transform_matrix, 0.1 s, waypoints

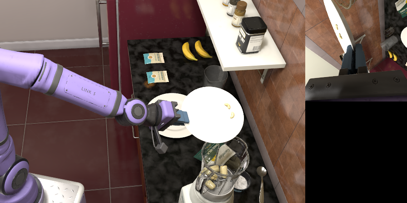R 431 -612 489, 43 -78 -45, 0 50 -87, 4. Camera -294 -615 1360, 66 9 -74, 19 -98 4
matrix: -0.901 0.003 0.434 0.431 -0.375 0.498 -0.782 -0.612 -0.219 -0.867 -0.447 0.489; gripper: 0.004

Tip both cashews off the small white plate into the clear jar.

matrix: -0.861 0.128 0.492 0.424 -0.354 0.542 -0.762 -0.616 -0.364 -0.830 -0.421 0.498; gripper: 0.000
